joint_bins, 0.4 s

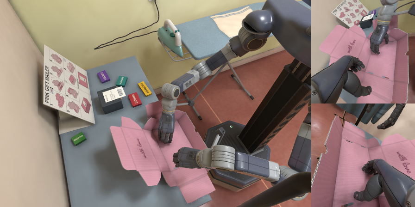R joints 23 43 -48 76 50 -75 -36, 556 -69 18, 2 -4 -100, 49 87 -2, 70, tips 15 4 124, 21 89 125, 4 89 125, -12 90 122, -27 89 109. L joints 31 60 -50 80 63 -88 -13, 557 129 136, -14 -1 -99, -70 71 9, 60, tips 15 -10 124, 21 -84 126, 4 -85 125, -12 -85 122, -27 -87 110. Torso joints 543. Base. Camera 773 357 954, -20 -55 -81, -92 38 -3

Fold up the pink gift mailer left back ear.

127 126 128 123 128 133 124 185 128 128 128 128 128 128 128 128 128 128 128 128 128 128 128 122 139 130 109 106 123 174 159 128 128 128 128 128 128 128 128 128 128 128 128 128 128 128 128 128 128 128
